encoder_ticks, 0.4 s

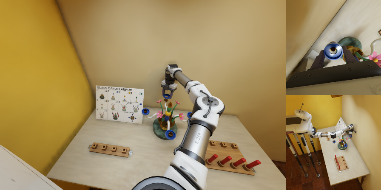R joints 22 99 -94 58 -80 93 -123, 889 76 1001, -3 -1 -100, -36 -93 2, 56. Torso joints 680. Base. Camera 250 32 1484, 73 29 -62, 37 -93 0
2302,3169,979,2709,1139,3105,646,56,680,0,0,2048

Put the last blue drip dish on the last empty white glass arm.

2300,3164,976,2705,1135,3100,643,46,680,0,0,2048
